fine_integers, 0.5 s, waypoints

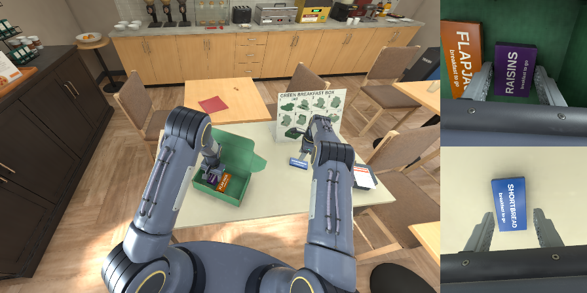R 672 -338 76, 0 0 -100, 97 -22 0, 50. L 497 113 19, 0 0 -100, 27 96 0, 54. Base. Camera 52 11 781, 65 10 -75, 15 -99 0
67219,-33836,7566,24526,19555,3,5005,49676,11255,1914,-4316,-31111,-14,5396,0,0,0

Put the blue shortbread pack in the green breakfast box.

66799,-34405,4566,24575,19585,74,6605,49676,11255,3714,-4315,-31126,-5,5623,1,3,4
